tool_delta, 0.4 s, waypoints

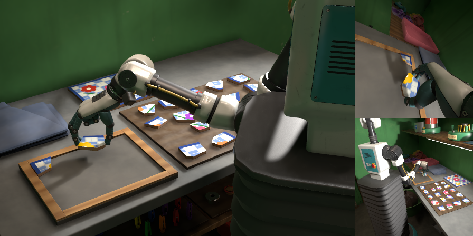R -224 688 1098, -11 99 0, -99 -11 -8, 58, tips 15 10 125, 23 85 126, 6 81 125, -10 42 56, -22 42 51. Base. Camera 1599, 0 49 87, 100 1 0

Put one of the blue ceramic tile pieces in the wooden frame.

R521566517495506460485t501508500i500496500m500498500r500501499l500500500 B500500500
